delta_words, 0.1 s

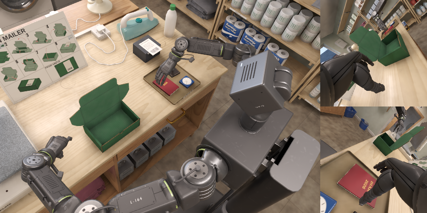R 124 1025 867, 0 100 0, -68 0 -73, 81, tips 13 -11 103, 18 87 105, 3 90 105, -11 90 102, -24 88 86. L -293 967 435, 0 94 33, -36 31 -88, 40, tips 12 -3 105, 13 -75 105, 5 -37 62, -8 -34 55, -18 -33 50. Base. Camera 1945, 7 83 56, 100 -9 0

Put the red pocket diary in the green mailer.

R down 14 away 1t500500500i500502499m500499500r500500500l500499501 L right 0 close 1t500500500i500500500m500500501r500500500l500500500 B500500500
